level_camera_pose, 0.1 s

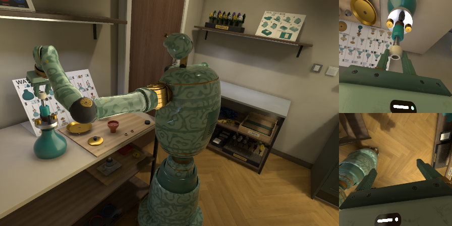R 327 542 1560, 0 100 0, 54 0 84, 110. L -536 384 832, -38 88 27, -58 0 -81, 35. Base. Camera 716, 6 44 89, 99 -13 0
R582635640500600500554500584110 L366596458462588527442500419035 B500500500

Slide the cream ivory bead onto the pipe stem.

L366597458462588528442500419000
